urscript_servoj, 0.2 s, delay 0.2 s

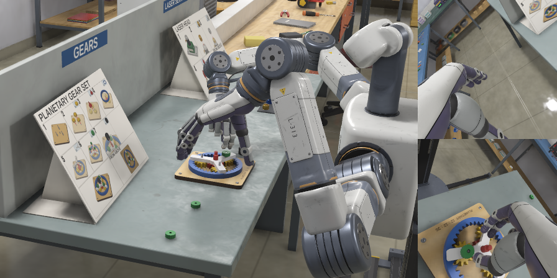R joints 118 54 -119 96 -37 77 95, 470 -222 89, 0 0 -100, -44 90 0, 33, tips 16 21 124, 24 70 125, 6 69 125, -10 41 64, -22 39 58. L joints 153 87 -88 107 100 -116 23, 322 457 339, 0 0 -100, -100 0 0, 96, tips 15 12 123, 21 -106 124, 4 -106 125, -13 -107 122, -28 -104 102. Torso joints 573. Camera 42 1581 828, 24 -90 -37, -96 -27 5
servoj([2.0632, 0.9342, -2.0741, 1.6783, -0.6448, 1.3524, 1.6548]) # right
rq_move(166) # right
set_thumb([0.016, 0.021, 0.124]) # right
set_index([0.024, 0.070, 0.125]) # right
set_middle([0.006, 0.069, 0.125]) # right
set_ring([-0.010, 0.041, 0.064]) # right
set_little([-0.022, 0.039, 0.058]) # right
servoj([2.6689, 1.5220, -1.5403, 1.8730, 1.7475, -2.0232, 0.3932]) # left
rq_move(0) # left
set_thumb([0.015, 0.012, 0.123]) # left
set_index([0.021, -0.106, 0.124]) # left
set_middle([0.004, -0.106, 0.125]) # left
set_ring([-0.013, -0.107, 0.122]) # left
set_little([-0.028, -0.104, 0.102]) # left
set_torso([0.573])

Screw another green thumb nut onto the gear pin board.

servoj([1.9613, 0.6178, -1.9763, 1.5066, -0.6646, 1.7217, 1.1155]) # right
rq_move(172) # right
set_thumb([0.015, 0.023, 0.124]) # right
set_index([0.023, 0.070, 0.125]) # right
set_ring([-0.010, 0.040, 0.066]) # right
set_little([-0.021, 0.039, 0.059]) # right
servoj([2.6687, 1.5254, -1.5403, 1.8759, 1.7478, -2.0224, 0.3932]) # left
set_torso([0.574])
